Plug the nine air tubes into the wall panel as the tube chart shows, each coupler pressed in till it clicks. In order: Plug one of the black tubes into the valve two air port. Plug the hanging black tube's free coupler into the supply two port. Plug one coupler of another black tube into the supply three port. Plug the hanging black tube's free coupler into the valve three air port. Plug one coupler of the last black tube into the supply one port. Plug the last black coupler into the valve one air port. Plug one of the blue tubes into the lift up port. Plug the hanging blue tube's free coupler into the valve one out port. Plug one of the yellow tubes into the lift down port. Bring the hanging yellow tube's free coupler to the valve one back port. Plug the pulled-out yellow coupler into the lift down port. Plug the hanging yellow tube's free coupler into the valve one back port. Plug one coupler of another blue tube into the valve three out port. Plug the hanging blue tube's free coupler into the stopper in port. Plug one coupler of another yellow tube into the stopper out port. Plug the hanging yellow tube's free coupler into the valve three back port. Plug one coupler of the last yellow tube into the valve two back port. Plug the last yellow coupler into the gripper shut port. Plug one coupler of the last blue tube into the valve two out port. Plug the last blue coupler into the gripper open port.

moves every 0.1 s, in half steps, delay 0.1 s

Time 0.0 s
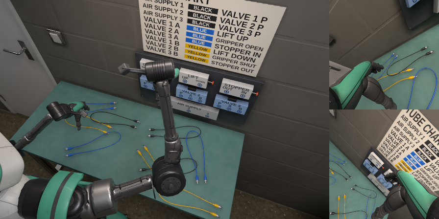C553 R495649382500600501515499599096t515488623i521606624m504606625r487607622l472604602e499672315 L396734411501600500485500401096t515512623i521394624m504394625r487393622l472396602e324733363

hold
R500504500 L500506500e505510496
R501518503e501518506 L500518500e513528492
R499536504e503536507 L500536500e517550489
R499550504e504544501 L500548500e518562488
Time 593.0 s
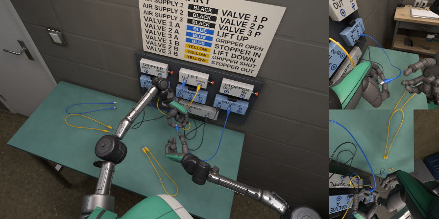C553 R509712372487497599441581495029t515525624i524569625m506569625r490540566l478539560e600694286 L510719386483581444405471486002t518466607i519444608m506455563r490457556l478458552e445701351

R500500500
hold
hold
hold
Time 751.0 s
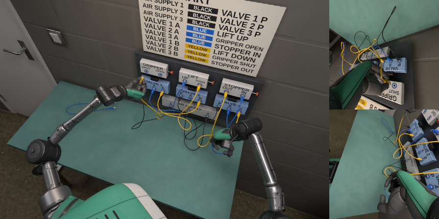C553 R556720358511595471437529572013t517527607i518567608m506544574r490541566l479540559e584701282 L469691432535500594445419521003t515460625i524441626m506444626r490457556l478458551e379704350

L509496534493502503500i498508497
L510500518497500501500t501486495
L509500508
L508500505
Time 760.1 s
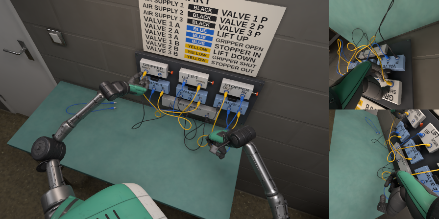C553 R549717357505598481455519587013t517527607i518567608m506544574r490541566l479540559e588701275 L472690437535500594445419521018t515469625i524435625m506438626r490460562l478459557e383703351

R460484488519534503500 L476500434
R462486489518530502500 L478502428l500501501
R469488492513526502500 L480504428
R482492495509516501500 L483506427
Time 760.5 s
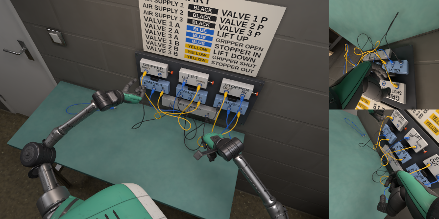C553 R539714355501600497479503598013t517527607i518567608m506544574r490541566l479540559e589700270 L467691423535500594445419521028t515475624i524431625m506431625r491460566l479461560e373704346

L483508427
L484506432e461496465
R500500500 L487506444e468494469
L493502467
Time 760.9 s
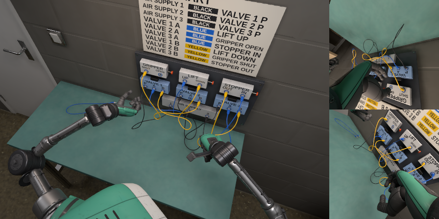C553 R537713354500600501486499599013t517527607i518567608m506544574r490541566l479540559e589699270 L463692408535500594445419520029t515475625i524431625m506431625r491460566l478461559e365704339

hold
hold
L500500500
hold
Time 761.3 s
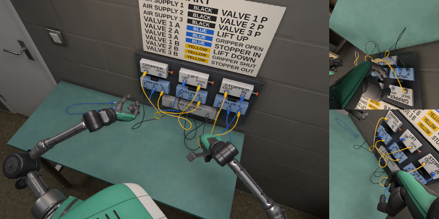C553 R537713354500600501486499599013t517527607i518567608m506544574r490541566l479540559e589699270 L462693404535500594445419521029t515475625i524431625m506431625r491460566l478461559e363704337

hold
hold
B501504500
B502511500
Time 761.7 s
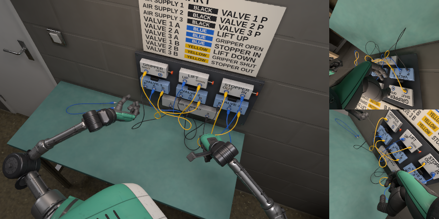C553 R537713354500600500486500599013t517527607i518567608m506544574r490541566l479540559e589699270 L462693404535500594445419521029t515475625i524431625m506431625r491460566l478461559e363704337

B502520500
B503528500
B505535500
B506542500
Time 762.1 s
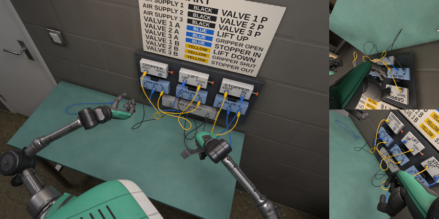C553 R530713358500600501486499599013t517527607i518567608m506544574r490541566l479540559e582699274 L455693407535500594445419521029t515475625i524431625m506431625r491460566l478461559e356704340

B506549500
B507555499
B508559500
B509563500
